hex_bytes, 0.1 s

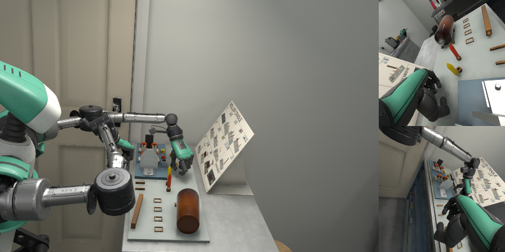R -193 665 1277, 0 100 0, 50 0 87, 11, tips 18 28 106, 17 66 108, 6 43 74, -9 40 66, -21 39 59. L 31 760 1449, 0 100 1, -58 0 82, 14, tips 17 -27 106, 18 -67 108, 6 -44 74, -10 -40 66, -21 -39 60. Base. Camera 1648, 4 35 93, 99 -10 0

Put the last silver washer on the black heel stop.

800800800800800800E1C8008008008008008008008008008008008008008008008027F0857800800800DB2800800800800800800800800800800800800800800800800800800
